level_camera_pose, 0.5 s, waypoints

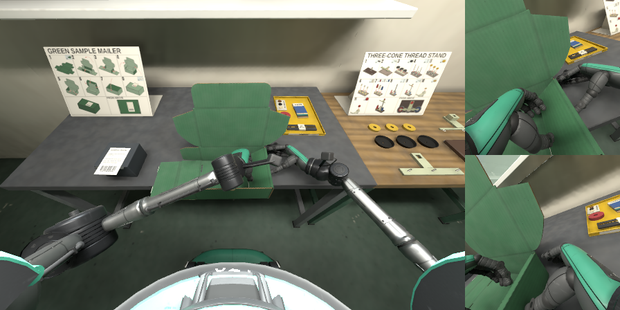R 136 480 339, -91 42 -1, -4 -6 100, 92, tips 14 -8 124, 21 97 127, 4 101 125, -12 102 121, -28 101 104. L 61 464 281, 33 94 3, 6 1 -100, 45, tips 15 -16 124, 21 -76 125, 4 -77 126, -13 -77 122, -28 -79 109. Base. Head 0 47. Camera 1305, 0 80 60, 100 0 0
R534620335409542499496494600092t500500500i500500500m500500500r500500500l500500500 L515616320533594503506501400045t500500500i500500500m500500500r500500500l500500500 B500500500 E500500

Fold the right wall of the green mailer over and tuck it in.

R533620335409542499496494600092t501500500i500504499r500499500 L521622320534594504511500401044t501499500m500500501
